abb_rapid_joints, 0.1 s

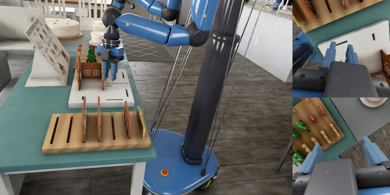R joints 35 -1 117 0 -96 -17, 414 -449 253, 28 -20 -94, -32 -94 10, 94. L joints -6 -4 105 -6 -100 68, 412 207 159, 3 11 -99, 90 -44 -2, 26. Torso joints 816. Base. Camera 378 1033 549, -13 -86 -50, -99 10 9
T_ROB_R: MoveAbsJ [34.9,-1.1,117.1,-0.1,-96.3,-17.2], vmax, fine, tool0;
T_ROB_R: g_MoveTo 94.0;
T_ROB_L: MoveAbsJ [-5.7,-4.4,105.4,-6.4,-100.1,68.1], vmax, fine, tool0;
T_ROB_L: g_MoveTo 25.9;
Set_torso [816.4];
Set_base [0.0,0.0,0.0];

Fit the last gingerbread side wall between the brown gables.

T_ROB_L: MoveAbsJ [1.6,-8.3,107.3,-7.8,-97.7,70.4], vmax, fine, tool0;
Set_base [0.0,0.1,0.0];
